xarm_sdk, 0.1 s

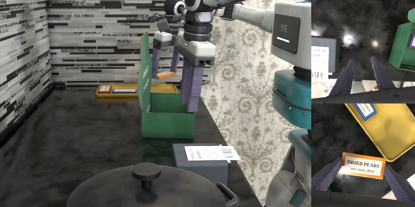R 476 -364 989, 14 -13 -98, -70 -71 0, 103. L 435 170 1022, 7 -10 -99, 25 -96 11, 40. Base. Camera 539 1078 1291, -2 -96 -28, -100 2 0
right.set_servo_cartesian([476.2, -364.2, 988.8, -179.8, -11.2, -44.4])
right.set_gripper_position(686)
left.set_servo_cartesian([434.9, 169.9, 1022.1, 173.6, -2.6, 15.0])
left.set_gripper_position(268)
base.move(0.0, 0.0, 0.0)

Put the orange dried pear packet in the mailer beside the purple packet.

right.set_servo_cartesian([453.4, -295.4, 992.0, -180.0, -10.0, -28.8])
right.set_gripper_position(675)
left.set_servo_cartesian([435.1, 169.9, 1022.1, 173.6, -2.7, 15.0])
